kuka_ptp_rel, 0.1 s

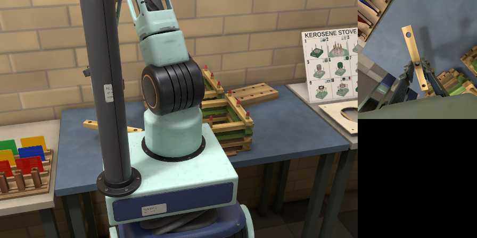R joints -15 30 6 125 -6 24 -34, 394 133 104, 0 1 -100, 86 -51 0, 23. Torso joints 400. Base. Camera -652 138 726, 84 -19 -51, -22 -98 -1

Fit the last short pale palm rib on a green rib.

PTP_REL {A1 1.33, A2 -2.13, A3 -0.68, A4 1.11, A5 1.34, A6 0.61, A7 1.01}
GRIP(0.5)
